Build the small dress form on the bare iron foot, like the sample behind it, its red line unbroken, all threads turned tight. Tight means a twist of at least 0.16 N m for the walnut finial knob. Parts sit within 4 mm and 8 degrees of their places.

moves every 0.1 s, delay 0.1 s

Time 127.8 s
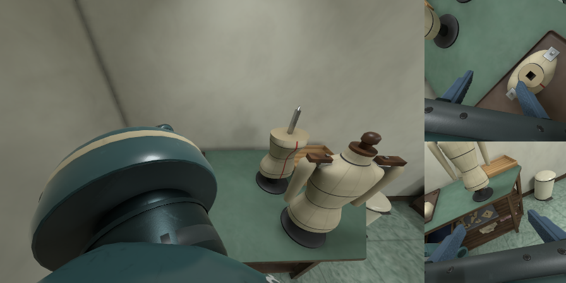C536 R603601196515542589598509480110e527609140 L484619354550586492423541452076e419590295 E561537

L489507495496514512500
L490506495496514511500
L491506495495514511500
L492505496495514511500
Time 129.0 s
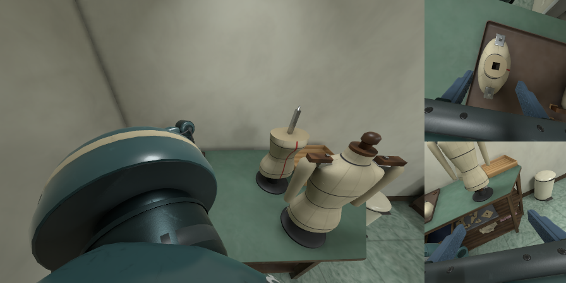C536 R603601196515542589598509480110e527609140 L475625349504593462400501494076e419574318 E561537

L502512493500499501500
L503524486
L503528486500499500500
L502526489
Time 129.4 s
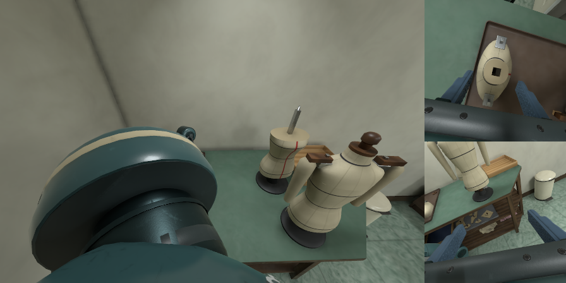C536 R603601196515542589598509480110e527609140 L476632345503593462400500493076e418575317 E561537

L501521492
L500515494500500500500
L500508497
hold
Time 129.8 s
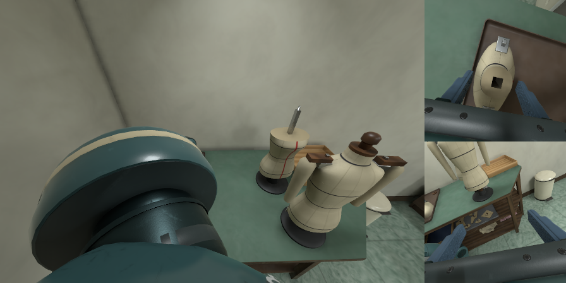C536 R603601196515542589598509480110e527609140 L476640342503592462400500492076e418578314 E561537

L500500500
hold
L500500500500500500460
L500500500500500500460
L500500500500500500460
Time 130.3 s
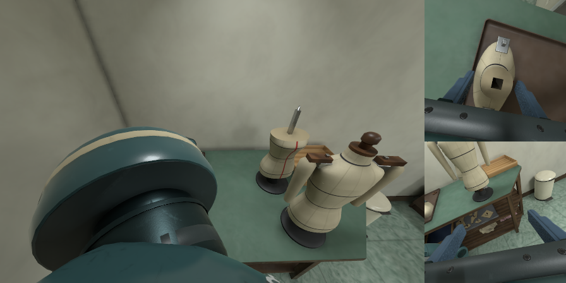C536 R603601196515542589598509480110e527609140 L476640342503592462400500492068e418578314 E561537

L500500500500500500460
L500500500500500500460
L500500500500500500490
L500500500500500500490
L500500500500500500490
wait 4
L501488500
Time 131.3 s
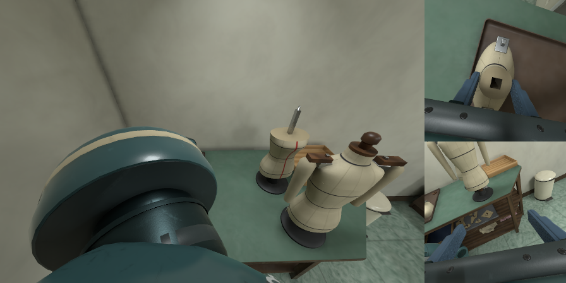C536 R603601196515542589598509480110e527609140 L476640342503592462400500492054e418578314 E561537

L504477502500499500500
L517478513500496500500e509500514
L530484524500492499500
L536485529499487499500
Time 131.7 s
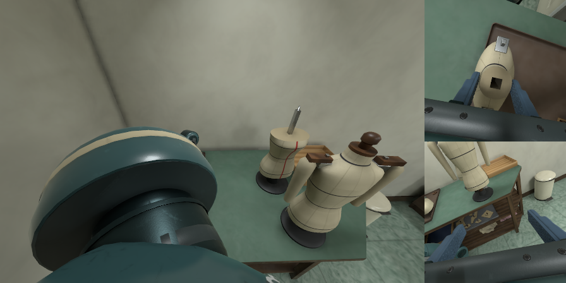C536 R603601196515542589598509480110e527609141 L482633346505593462401501488054e420577317 E561537

L535485528499483498500
L534482529500481498500
L535479530500481498500
L536475531500482499500
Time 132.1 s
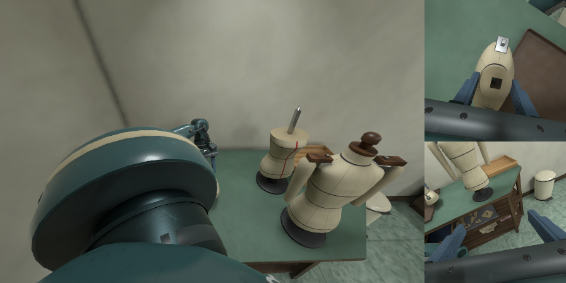C536 R603601196515542589598509480110e527609140 L497625359517592464407502463054e429576329 E561537

L535472531500482499500
L534468531500482499500
L532465530499483499500e523481522
L529463529499484499500
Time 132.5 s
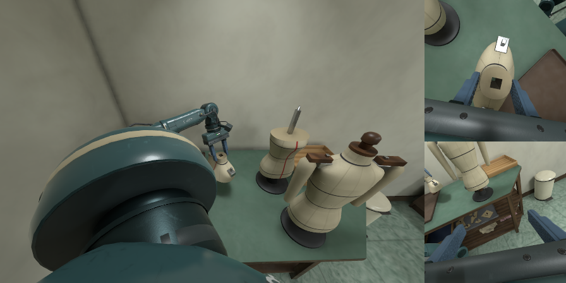C536 R603601196515542589598509480110e527609140 L512612373527591469421502439054e439569340 E561537

L527462527500485499500e520476518
L524461524500486499500e520480515
L522459523500486499500
L521456522500485500500
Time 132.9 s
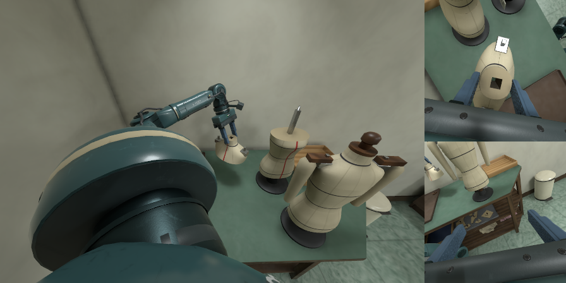C536 R603601196515542589598509480110e527609140 L523596384533591475437501422054e448560348 E561537

L521453520500485500500
L519450518500486500500
L517449517500486500500e528480509
L516448514500485500500e523472508
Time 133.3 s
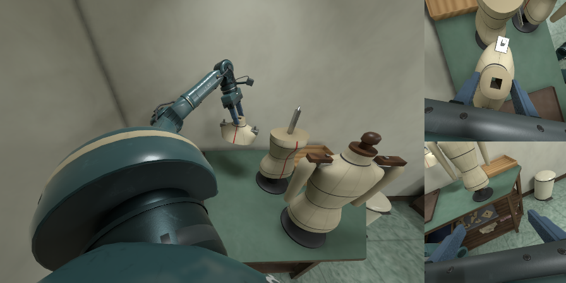C536 R603601196515542589598509480110e527609140 L532575393537591482456500410054e463558353 E561537

L514446512500485499500e521470506
L513445509500485500500e521468504
Re500500500 L514446506500484500500e521465502
L515446502501484501500e520464499
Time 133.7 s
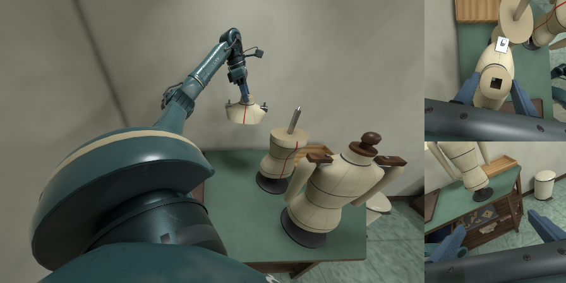C536 R603601196515542589598509480110e527608140 L538552398539592490479499402054e473545356 E561537

L517448498501483501500e519463497
L521454493501484501500e521467495
L524463489501486501500e521473494
L524477488500491501500e516482493
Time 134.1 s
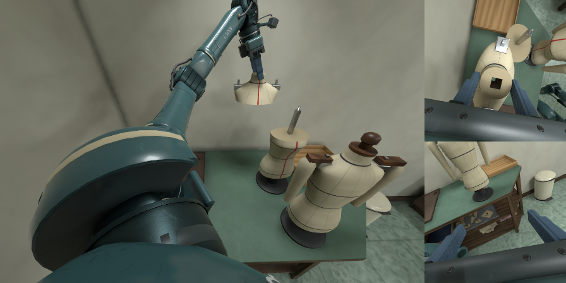C536 R603601196515542589598509480110e527609140 L546531396538593501503500400054e483529355 E561537

L520489490500496500500e513489496
L512496495e506497497
L504499498
hold
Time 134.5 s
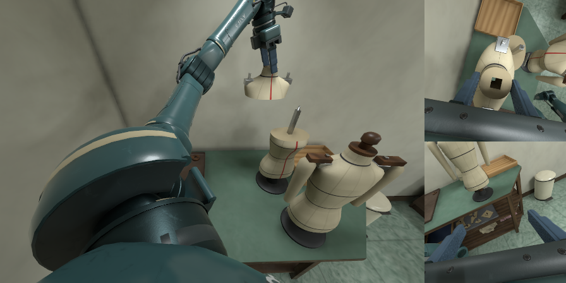C536 R603601196515542589598509480110e527608140 L553527393537593504510500400054e488523353 E561537

hold
L513501493
L528502485500499500500
L538502479
L540502478500499499500
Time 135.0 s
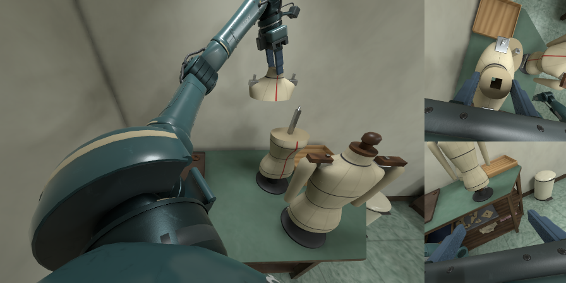C536 R603601196515542589598509480110e527609140 L559527390537593503510500401054e492523353 E561537

L538502479500498499500
L534503481
L528503484
L521503488
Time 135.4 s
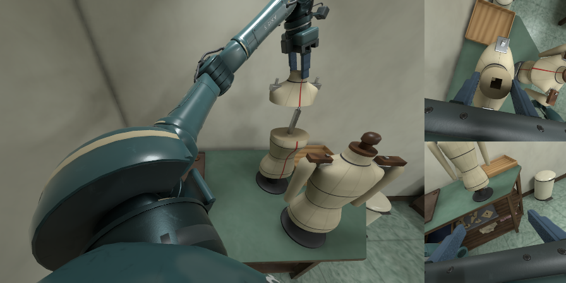C536 R603601196515542589598509480110e527609140 L576529381537593504512500401054e502523350 E561537

L512506494
L505511498
L501513499
L499512499500499500500
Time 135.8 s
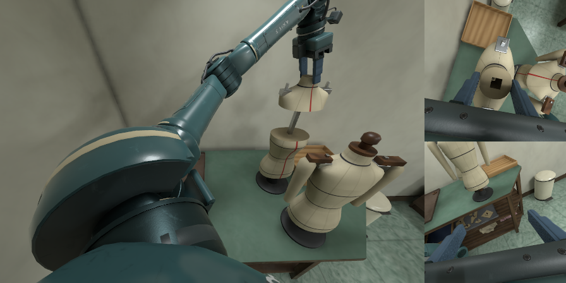C536 R603601196515542589598509480110e527609140 L582532377537593504512500401054e506524349 E561537

L499511500
L500511500
L500506500
hold
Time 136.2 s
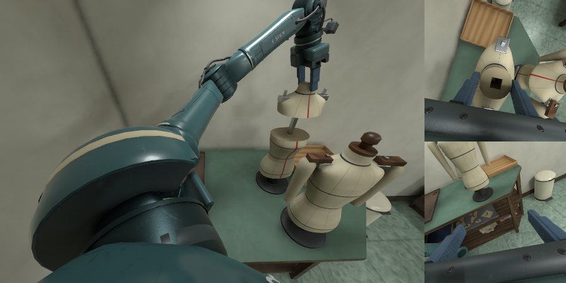C536 R603601196515542589598509480110e527609140 L582538377537593505513500401054e503528350 E561537

hold
L500515500500501500500
L500530500500502500500
L500538500500502500500
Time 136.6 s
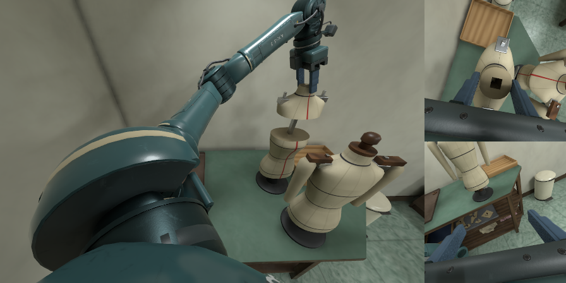C536 R603601196515542589598509480110e527609141 L582541377537593505513500401054e502530351 E561537

L499538500500502500500
L499532500
L500524500
L500517499
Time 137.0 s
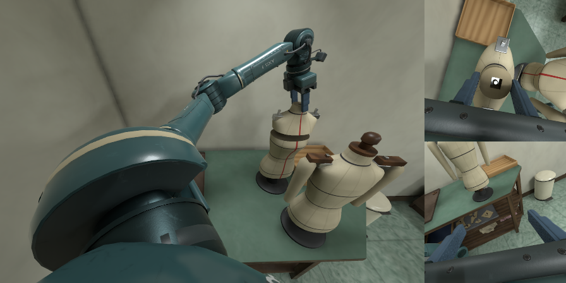C536 R603601196515542589598509480110e527609140 L582557377538593504510500401054e497538354 E561537

L500512499
L500506500
hold
hold
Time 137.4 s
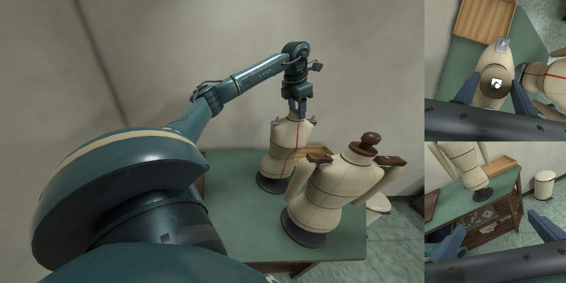C536 R603601196515542589598509480110e527609140 L582563377538593503510500401054e496541354 E561537

L500500500500500500518
hold
hold
hold
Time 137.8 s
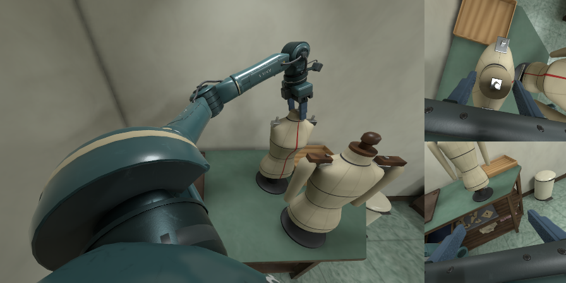C536 R603601196515542589598509480110e527609140 L582563377538593503510500401070e496541354 E561537

hold
hold
L494486500
L487472500
L479472506499499500500
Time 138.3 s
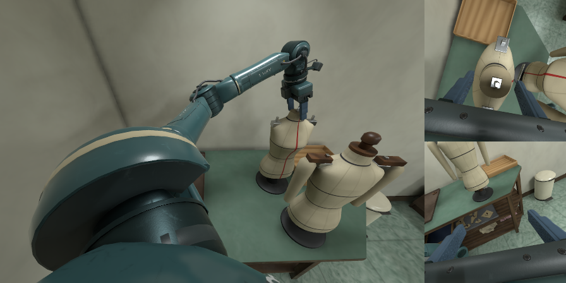C536 R603601196515542589598509480110e527609140 L581561377537593503510500401072e495540354 E561537

L473482514498497501500
L468496522496492504500
L465508525494487506497
L462517526493485506500
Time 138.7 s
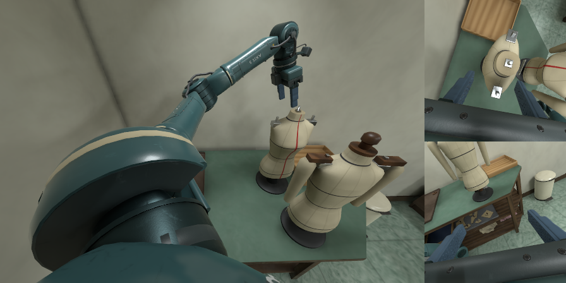C536 R603601196515542589598509480110e527609140 L570553383535594503516497401072e490537355 E561537

L459522527494484505500
L458524526496485504500
L459526524497486503500
L461528521498486503500
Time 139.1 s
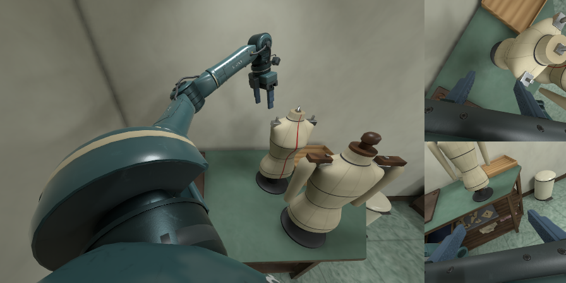C536 R603601196515542589598509480110e527609140 L552561394527596501539490409069e480540356 E561537

L461530520499487503500
L461532519499487502500
L462533517499487501500
L463534515500488501500
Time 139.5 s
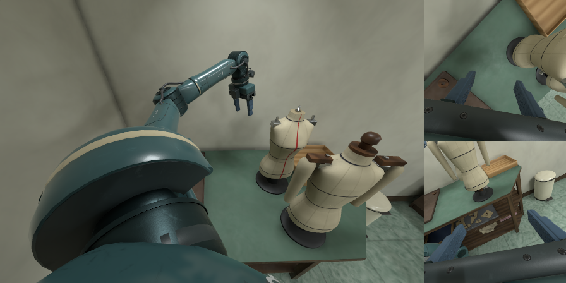C536 R603601196515542589598509480110e527609140 L534575403523597504558490419069e466544356 E561537

L463535514501488502500
L464536513501487502500
L464537512501487501500
L465539511502487501500
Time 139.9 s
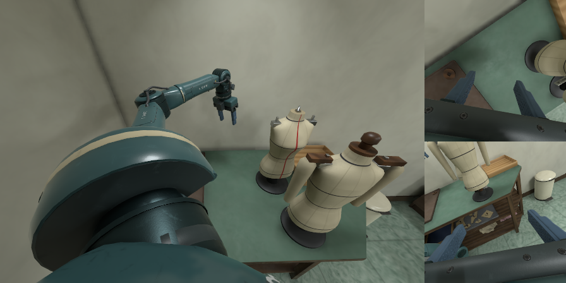C536 R603601196515542589598509480110e527609140 L518591410520598509573491432069e454545353 E561537

L465539510502487501500
L466540508502487500500
L467541508503486500500
L467541507504485501500
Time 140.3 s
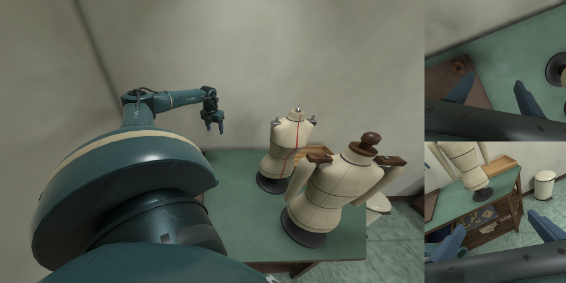C536 R603601196515542589598509480110e527609140 L502609414516598515585493448069e445544349 E561537

L468541506504485501500
L469541504505484500500
L470541503506483500500
L472540503506484501500
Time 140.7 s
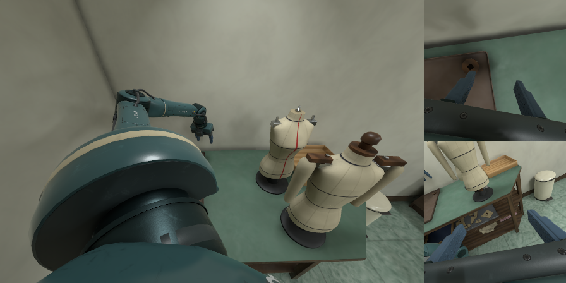C536 R603601196515542589598509480110e527609140 L488627416511596524595497470069e442543348 E561537

L475538502505486501500
L479533501504490500500
L484525500502495500500
L492514500
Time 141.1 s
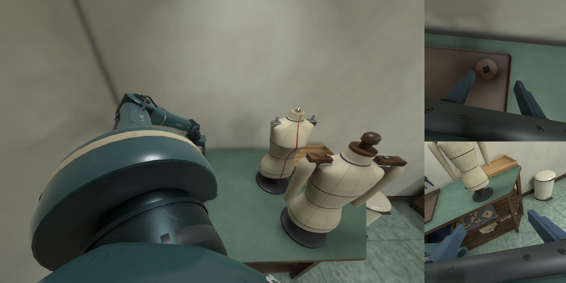C536 R603601196515542589598509480110e527609140 L477644417504594533600499491069e443546348 E561537

hold
hold
hold
hold
L495509502500498500500
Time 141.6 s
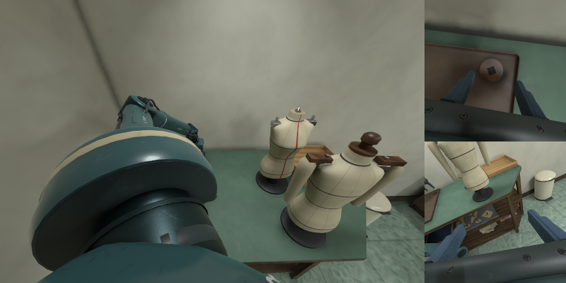C536 R603601196515542589598509480110e527609140 L475648417504594533600499492069e444548349 E561537

L492519504500496500500
L495523506
L498521507
L500517506
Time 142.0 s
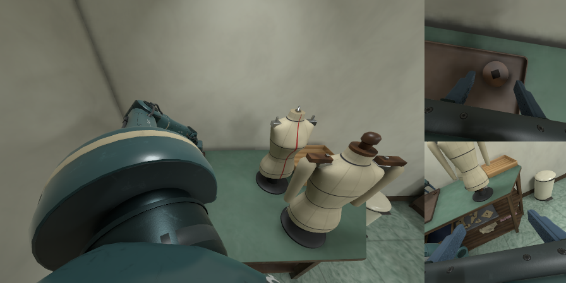C536 R603601196515542589598509480110e527609140 L472654419503594533600499495069e447553349 E561537

L501513505e512510502
L500507502
hold
hold
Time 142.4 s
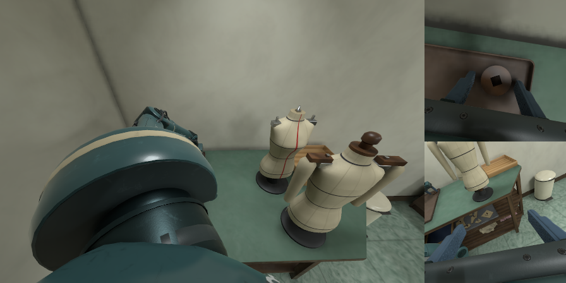C536 R603601196515542589597509480110e527608140 L472660421503594533600499495069e452557350 E561537

hold
L500500501500500500460
L500500500500500500460
L500500500500500500460
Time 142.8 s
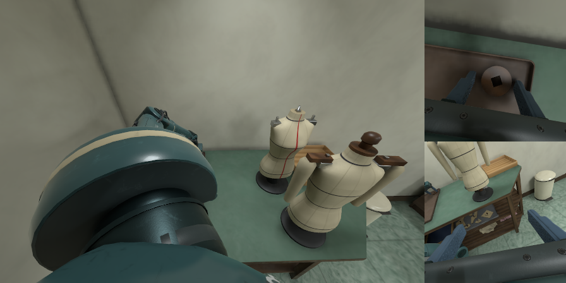C536 R603601196515542589598509480110e527609140 L472660421502594534600499495063e452557350 E561537

L500500500500500500460
L500500500500500500490
L500502500500500500460
hold
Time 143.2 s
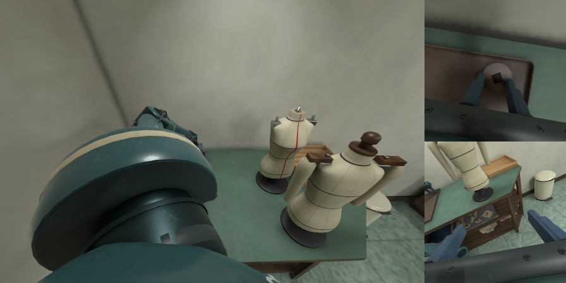C536 R603601196515542589598509480110e527609140 L472660421502594534600499495040e452557350 E561537

hold
hold
hold
hold
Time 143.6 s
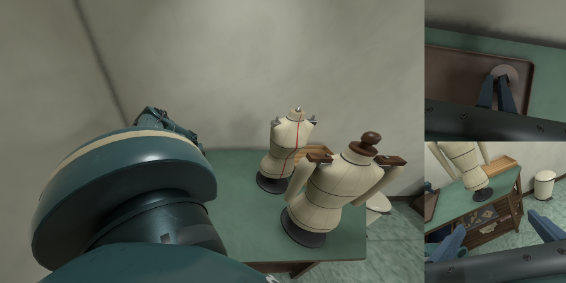C536 R603601196515542589598509480110e527609141 L472660421502594534600499495005e452557351 E561537

hold
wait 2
L501502500500500500540
L501502500500500500540
L501502500500500500540
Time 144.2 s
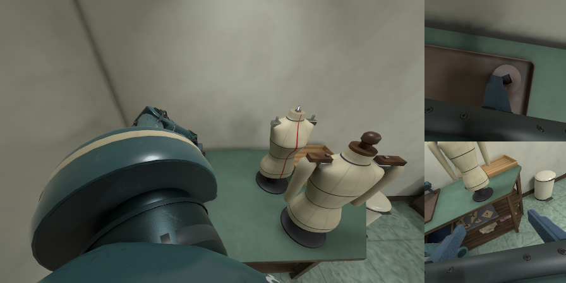C536 R603601196515542589598509480110e527609141 L472660421502594534600499496001e452557351 E561537

L500502500500500500540
L501502499500500500540
L501502499500500500540
L501502500500500500533
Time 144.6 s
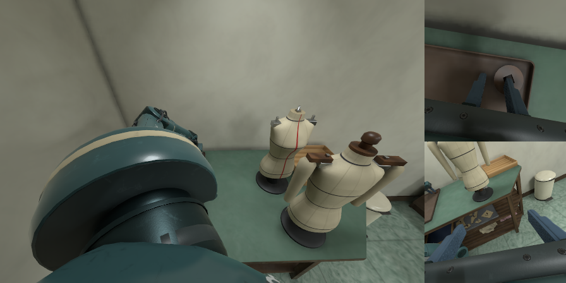C536 R603601196515542589598509480110e527609141 L472660421502594534600499496037e452557351 E561537

hold
hold
hold
hold
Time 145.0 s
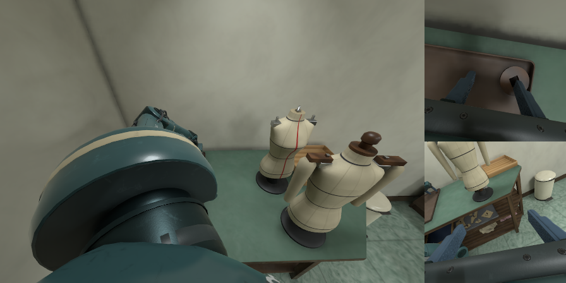C536 R603601196515542589598509480110e527609141 L472660421502594534600499496070e452557351 E561537

hold
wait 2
L500492497
L500483493
L498477492500500500500
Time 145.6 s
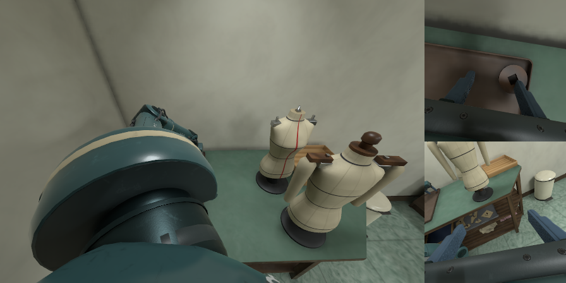C536 R603601196515542589598509480110e527608140 L472657420502594534600499496070e450556350 E561537

L499477492
L500481493
L500486495
L500493498
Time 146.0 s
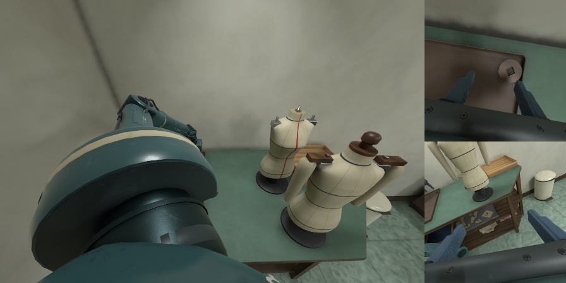C536 R603601196515542589598509480110e527609140 L472648416502594534600499495070e444547349 E561537

L500498499
hold
hold
L502493498499500500500
L505488496499499500500
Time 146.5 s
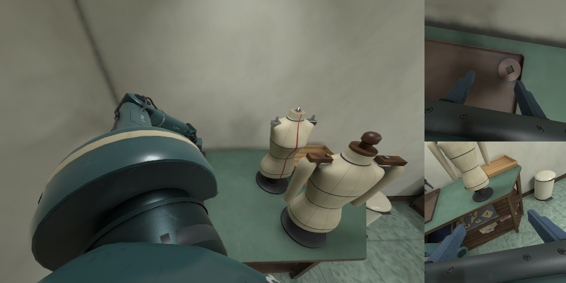C536 R603601196515542589598509480110e527609140 L472647416502594534600499496070e442546348 E561537

L514492498499496500500
L522500502499494500500
L519508505499494500500
L510512506501495501500
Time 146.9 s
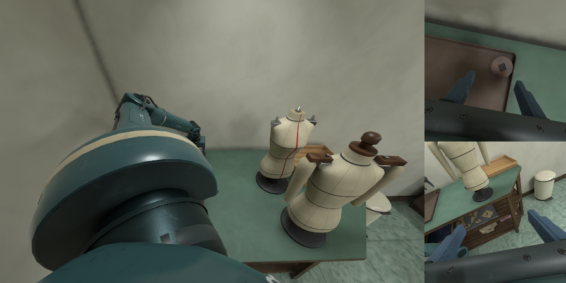C536 R603601196515542589598509480110e527609140 L478644416501595532600499501070e444546349 E561537

L504508504
hold
hold
hold
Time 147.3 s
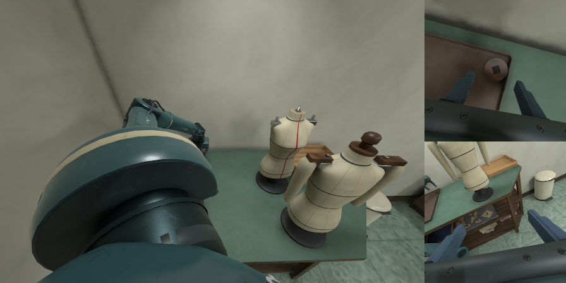C536 R603601196515542589598509480110e527609140 L481647417498594533600500505070e447550350 E561537

L500512504
L500523508500499499500
L500524508
L499519507
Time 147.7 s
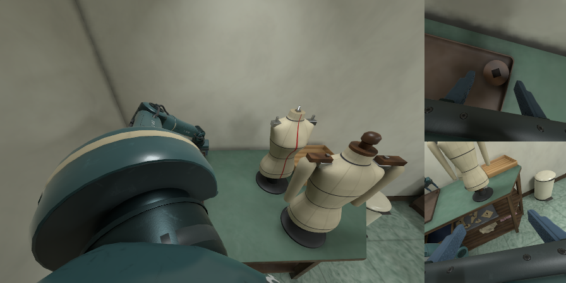C536 R603601196515542589598509480110e527608140 L481654419499594533600499506070e450554351 E561537

L499515505
L500512505
L500507503
hold
